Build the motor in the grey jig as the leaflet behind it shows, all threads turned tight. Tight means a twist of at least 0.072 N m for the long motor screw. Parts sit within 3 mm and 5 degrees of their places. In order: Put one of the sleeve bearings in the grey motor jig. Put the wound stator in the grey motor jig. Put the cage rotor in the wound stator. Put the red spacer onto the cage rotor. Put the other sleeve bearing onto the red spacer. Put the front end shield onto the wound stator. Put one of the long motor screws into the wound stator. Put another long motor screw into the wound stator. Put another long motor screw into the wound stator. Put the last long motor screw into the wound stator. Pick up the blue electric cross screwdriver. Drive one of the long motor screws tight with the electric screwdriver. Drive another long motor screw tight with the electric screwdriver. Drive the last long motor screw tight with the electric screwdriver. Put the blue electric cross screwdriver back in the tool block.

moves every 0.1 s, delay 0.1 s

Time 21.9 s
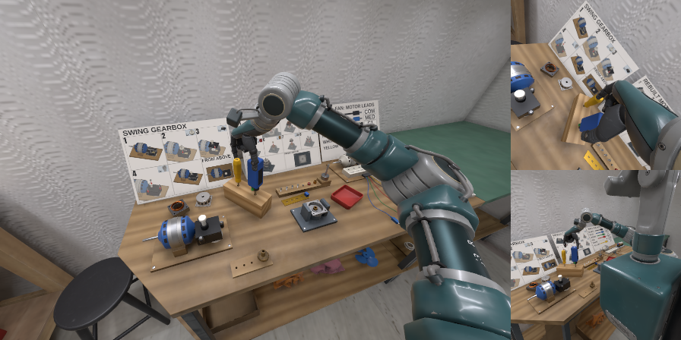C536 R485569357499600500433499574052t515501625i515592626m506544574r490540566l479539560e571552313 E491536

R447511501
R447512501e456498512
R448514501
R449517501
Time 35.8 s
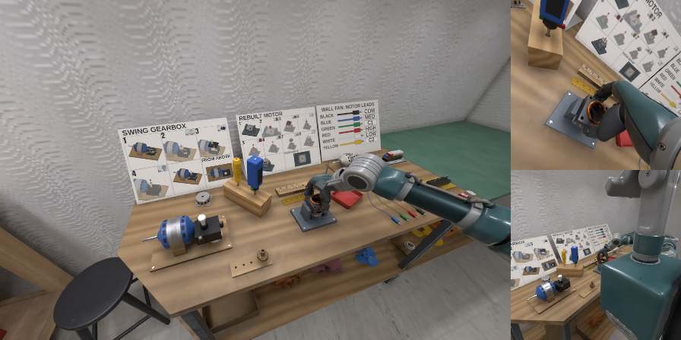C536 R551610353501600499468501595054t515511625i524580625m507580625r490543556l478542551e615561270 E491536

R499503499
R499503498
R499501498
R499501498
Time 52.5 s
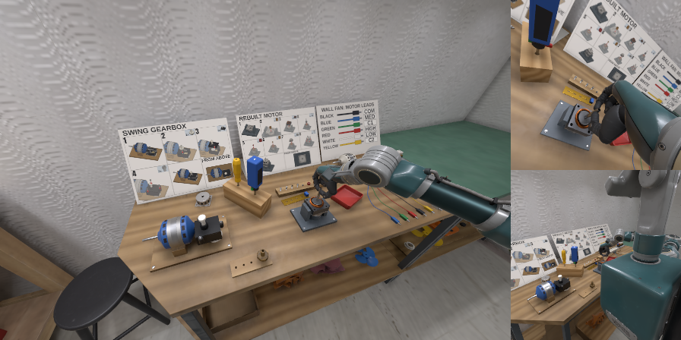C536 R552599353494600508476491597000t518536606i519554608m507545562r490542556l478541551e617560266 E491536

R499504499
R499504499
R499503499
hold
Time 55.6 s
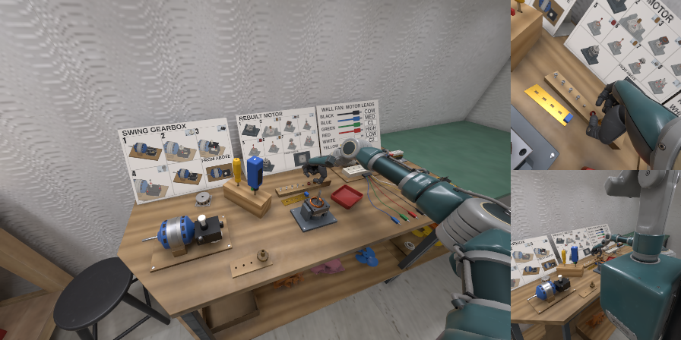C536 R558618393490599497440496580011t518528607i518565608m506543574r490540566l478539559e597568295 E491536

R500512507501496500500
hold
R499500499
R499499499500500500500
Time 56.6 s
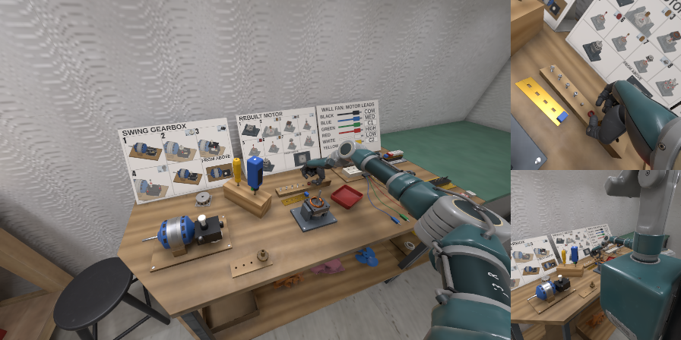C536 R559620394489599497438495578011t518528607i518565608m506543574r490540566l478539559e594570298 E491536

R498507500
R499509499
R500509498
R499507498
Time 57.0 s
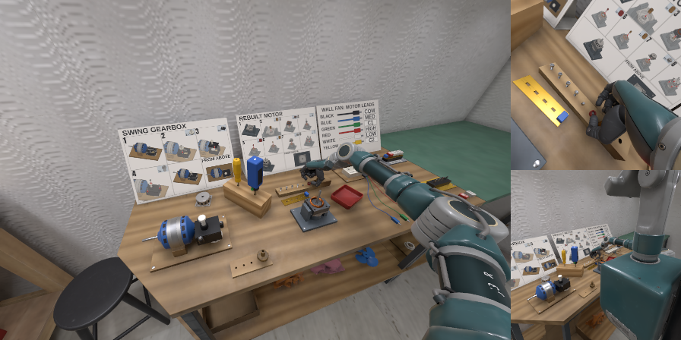C536 R558624394489599497438495578011t518528607i518565608m506543574r490540566l478539559e593572298 E491536

R499505499
R499504499
R499503499
hold
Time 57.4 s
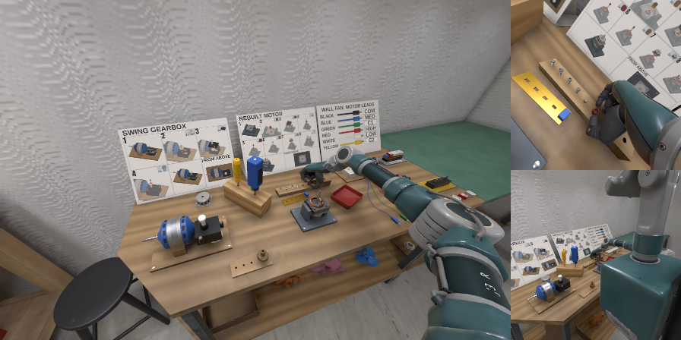C536 R558626395489599498438495578011t518529606i518565608m506543574r490540566l478539559e593573298 E491536

Rt499500500
hold
hold
Rt499500501
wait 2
Rt500505501i500495500
R499501498
Ri500495499
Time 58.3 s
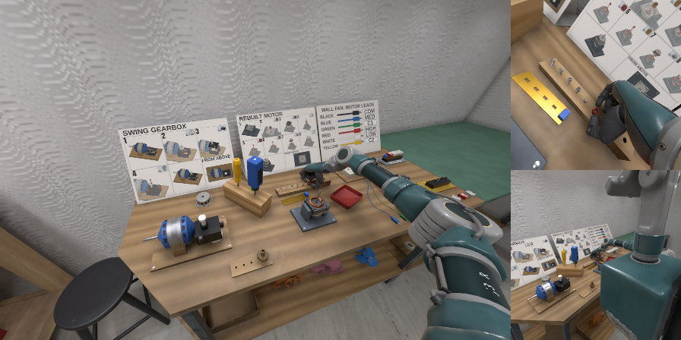C536 R558626395490599498438495578007t518531606i518563608m506543574r490540566l478539559e593573299 E491536

R498500499t500502500
R498500499i500498500
Rt500498499i500498499
Rt500500499i500497499m500500497r500500497l501500499
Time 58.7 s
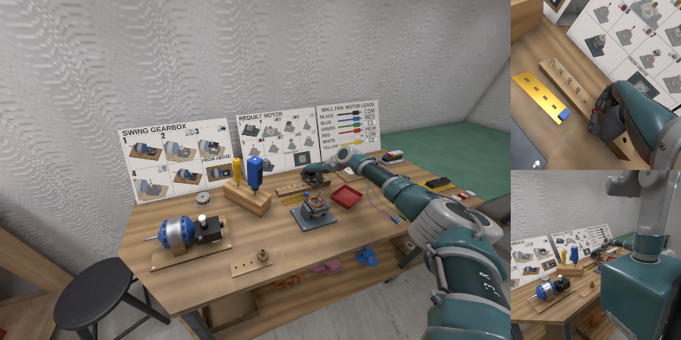C536 R558626395490599497438495578004t518533606i518560608m506543574r490540566l478539559e593573298 E491536

Rl501500497
R499500498t500502500i500497499m500500497r500500497
Rm500500497r500500497l500500498
Rt500502500i500497499m500500497r500500497l500500498
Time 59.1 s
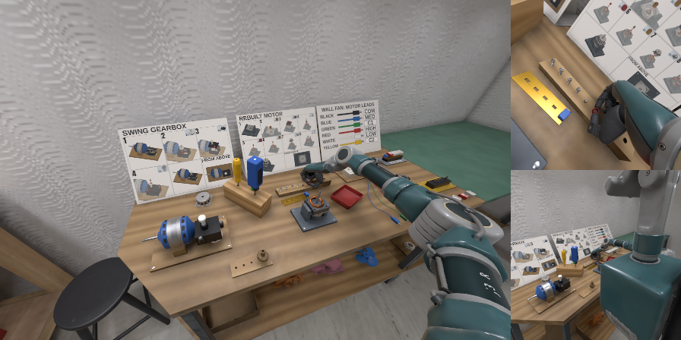C536 R558626395489599497438495578003t517533606i518558607m506543570r490540563l479539556e593573298 E491536

Rm500500497
Rt500502499r500501498l500501498
Rm500501498
hold
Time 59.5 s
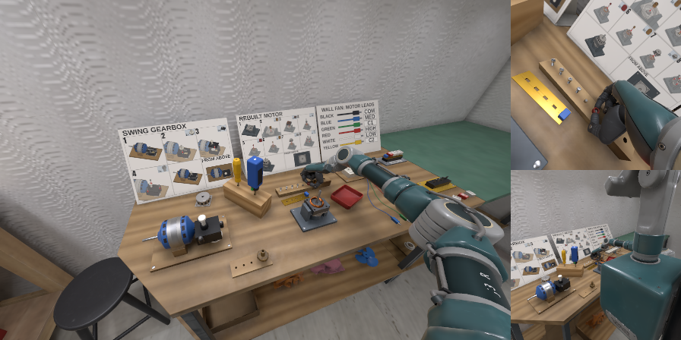C536 R558626395489599497438495578002t518534606i518558608m506544567r490541560l479540554e593573298 E491536

Rr499501499
hold
R499496499
R499491499
R499483498500501500500
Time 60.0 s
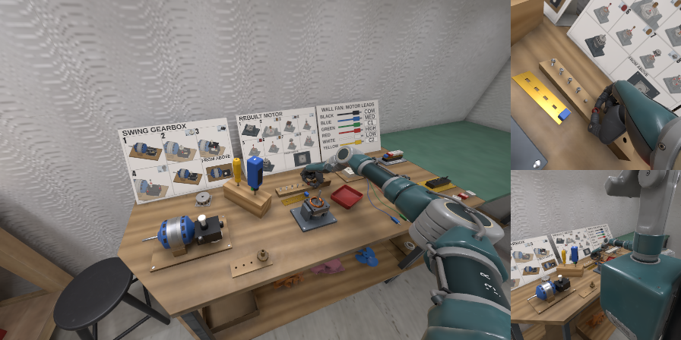C536 R558625395490599497438496578003t518534606i518558608m506544566r490541559l478540554e593572298 E491536

R499475496500504500500
R499470491500507500500
R497468482500510500500
R496467473500513500500
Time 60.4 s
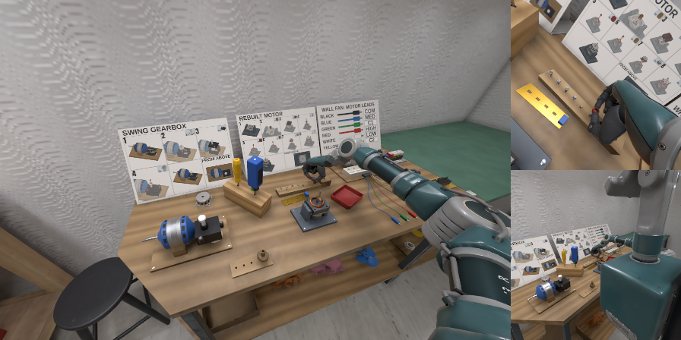C536 R558613391489599498445496584002t518534606i518558608m506544566r490541559l478540554e599567293 E491536

R495467466500515500500
R494470461500516500500
R493473457500516500500
R492475456500515500500
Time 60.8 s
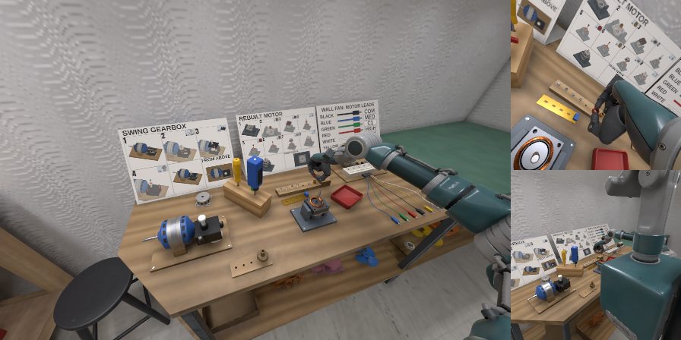C536 R556601375490599502466495594002t518534606i518558608m506544566r490541559l478540554e610561280 E491536

R493477457499515500500
R493480461499514500500
R494485466499512500500
R495491473499509500500
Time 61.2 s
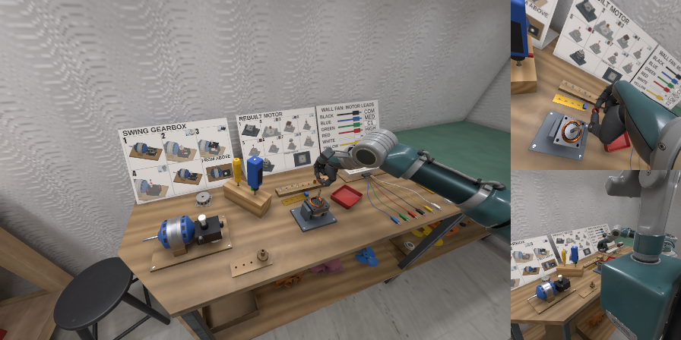C536 R553593359490599504486495599002t518534606i518558608m506544566r490541559l478540554e615559271 E491536

R496497479499507500500
R497501486499504500500
hold
hold
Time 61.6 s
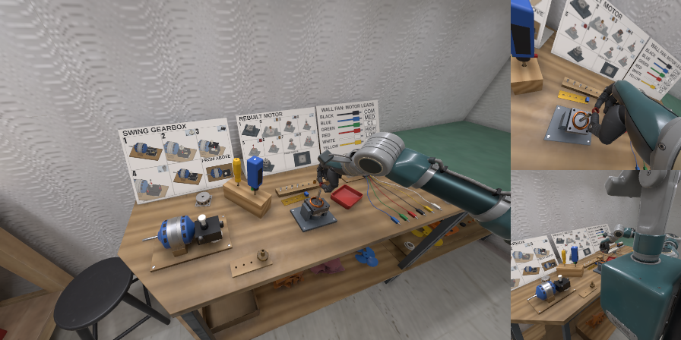C536 R552592353490599504493495600002t518534606i518558608m506544566r490541559l478540554e616559268 E491536

hold
hold
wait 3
R499502498
R499504498
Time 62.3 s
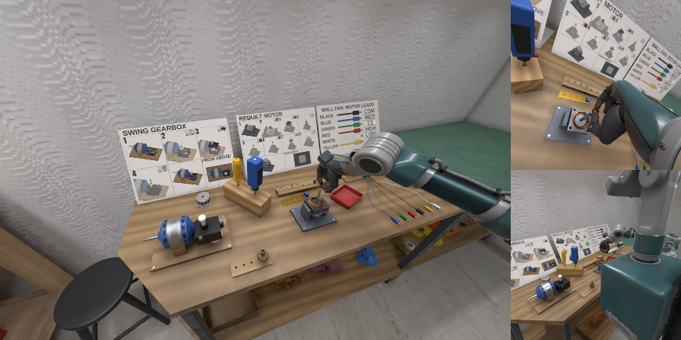C536 R552592353490599504493496600002t518534606i518558608m506544566r490541559l478540554e616559268 E491536

R499506498500500501500
R499506499
R500506499
R500505499
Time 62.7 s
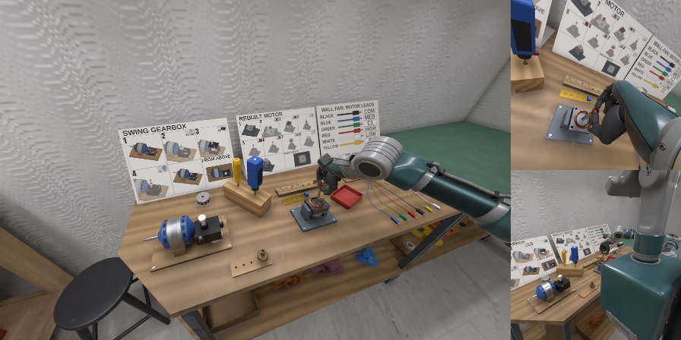C536 R552595353489599503492496600002t518534606i518558608m506544566r490541559l478540554e616559267 E491536

R499504499
R499504499
R499504499
R499504499
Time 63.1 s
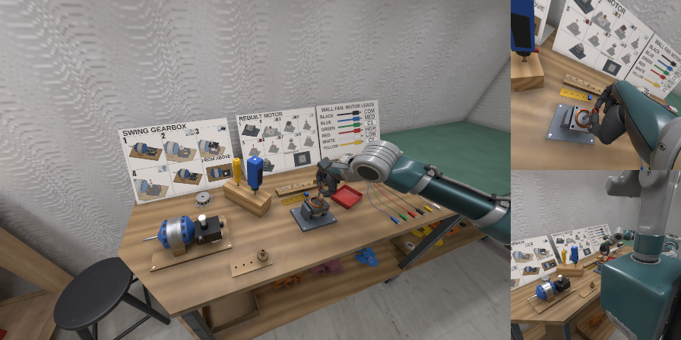C536 R552597353489599503493496600002t518534606i518558608m506544566r490541559l478540554e617560267 E491536

R499506498
R499509498
R499513499
R499517499
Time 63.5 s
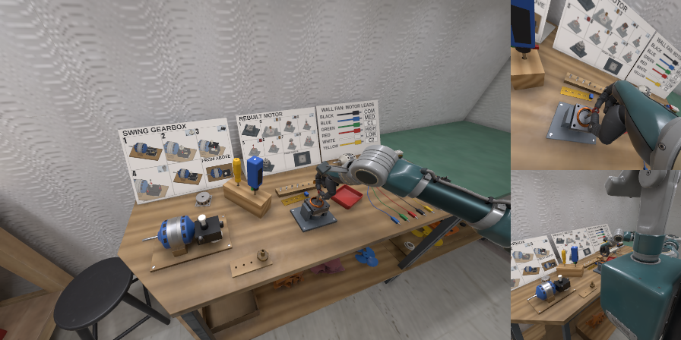C536 R552601353489599503493496600002t518534606i518558608m506544566r490541559l478540554e617560267 E491536

R499517499
R499515499e501499499
R499512499
R500508499
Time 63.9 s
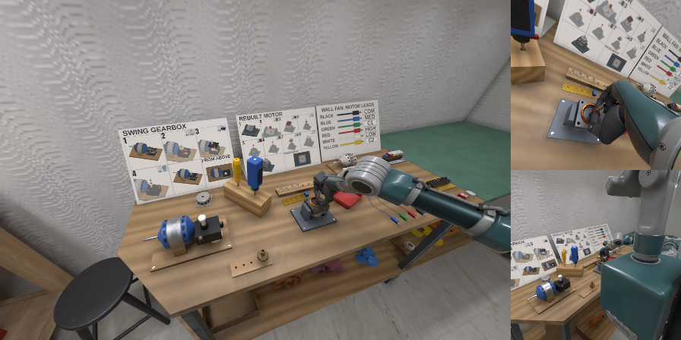C536 R552608353489599503492496600002t518534606i518558608m506544566r490541559l478540554e617561267 E491536

hold
R499500499
hold
hold
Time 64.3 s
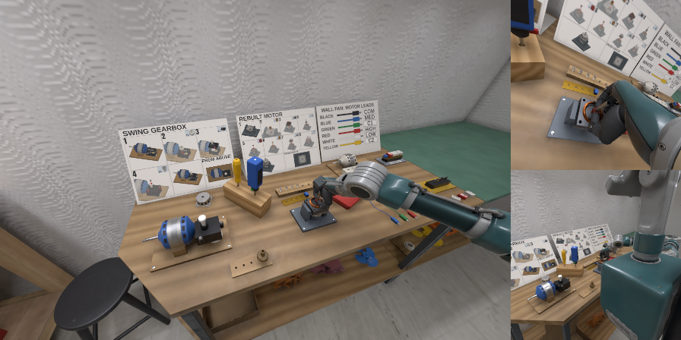C536 R552610353489599503493496600002t518534606i518558608m506544566r490541559l478540554e617561267 E491536

hold
Rt500501500i500499500
Rt500499500i500501500
Rt500498500i500501500
